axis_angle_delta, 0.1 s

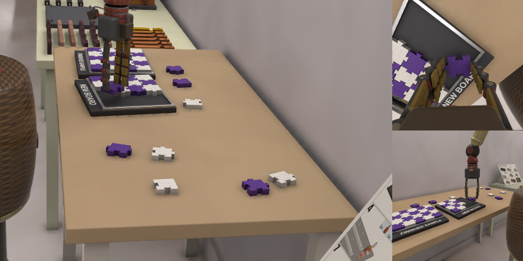R 417 114 78, 0 -2 -100, -77 -64 1, 51. Base. Camera 59 -1533 659, 32 86 -39, 95 -31 9

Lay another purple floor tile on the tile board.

position: -0.3 3.9 -0.8; rotation: 0.04 -0.01 -1.00 22.5; gripper: 4.7
base: 0.0 0.0 0.0
